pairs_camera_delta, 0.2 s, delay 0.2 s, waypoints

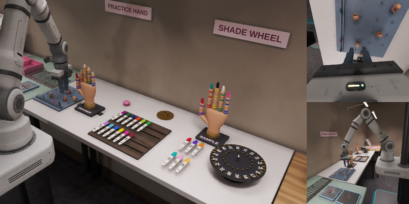R -455 -64 1485, -3 87 49, 34 -45 83, 27. Base. Camera 1558, 4 -87 -49

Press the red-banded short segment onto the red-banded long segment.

position x=-1 y=+11 z=+6 rotation rx=+0.1 ry=-0.2 rz=-0.1 | base forward=+0 left=+0 turn_left=+0.0
